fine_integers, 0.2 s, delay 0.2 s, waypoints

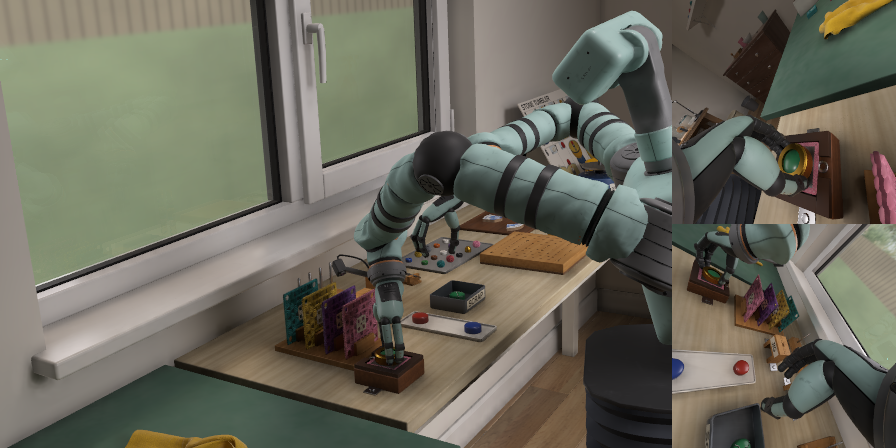R 496 -228 132, 0 0 -100, 90 44 0, 40, tips 13 13 105, 17 66 105, 3 66 105. L 523 76 50, 0 0 -100, 43 -90 0, 39, tips 13 -11 104, 17 -63 106, 3 -62 105. Base. Camera 188 1308 622, 31 -91 -26, -95 -30 -7
49561,-22799,13246,-16575,-26681,-42,3959,1279,1347,10453,1746,6566,10527,329,6568,10486,52288,7568,4959,-30642,-6927,-12,3890,1298,-1117,10446,1728,-6341,10568,341,-6194,10483,0,0,0

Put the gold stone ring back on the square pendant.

49610,-22714,13256,-16587,-26688,-13,3954,1284,1292,10461,1840,6550,10502,328,6573,10482,52604,7677,4938,-30523,7281,1,2494,1329,-2942,10166,1709,-5379,10426,396,-5528,10312,49,-46,0
